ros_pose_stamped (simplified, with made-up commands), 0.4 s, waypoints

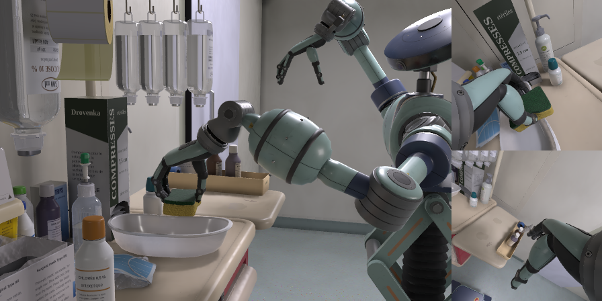R 384 -4 1321, 0 0 -100, 100 0 0, 96, tips 15 -12 123, 21 106 124, 4 106 125, -13 107 122. L 581 486 1089, 11 -18 -98, -99 -8 -10, 51, tips 15 -12 124, 21 -78 125, 4 -78 125, -13 -75 122. Camera 254 1432 1346, 23 -96 -16, -97 -24 1
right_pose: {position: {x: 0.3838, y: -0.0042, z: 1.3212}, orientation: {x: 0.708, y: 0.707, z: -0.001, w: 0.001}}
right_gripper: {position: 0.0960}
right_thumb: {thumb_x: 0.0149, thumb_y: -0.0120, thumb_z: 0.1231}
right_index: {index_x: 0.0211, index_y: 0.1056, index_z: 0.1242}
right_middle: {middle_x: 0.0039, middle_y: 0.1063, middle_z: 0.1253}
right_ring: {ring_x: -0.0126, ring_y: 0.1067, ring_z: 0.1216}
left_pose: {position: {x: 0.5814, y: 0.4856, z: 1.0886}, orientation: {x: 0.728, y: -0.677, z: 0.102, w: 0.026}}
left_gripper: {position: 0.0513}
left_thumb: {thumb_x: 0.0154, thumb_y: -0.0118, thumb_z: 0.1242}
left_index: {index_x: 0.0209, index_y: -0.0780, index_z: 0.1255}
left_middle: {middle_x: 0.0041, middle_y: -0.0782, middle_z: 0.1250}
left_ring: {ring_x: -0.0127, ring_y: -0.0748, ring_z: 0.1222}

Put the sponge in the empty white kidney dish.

right_pose: {position: {x: 0.3839, y: -0.0038, z: 1.3215}, orientation: {x: 0.708, y: 0.707, z: -0.001, w: 0.001}}
left_pose: {position: {x: 0.5817, y: 0.5289, z: 1.0881}, orientation: {x: 0.729, y: -0.676, z: 0.101, w: 0.025}}
left_gripper: {position: 0.0361}
left_thumb: {thumb_x: 0.0147, thumb_y: -0.0163, thumb_z: 0.1239}
left_index: {index_x: 0.0209, index_y: -0.0768, index_z: 0.1254}
left_middle: {middle_x: 0.0041, middle_y: -0.0773, middle_z: 0.1248}
left_ring: {ring_x: -0.0126, ring_y: -0.0728, ring_z: 0.1220}
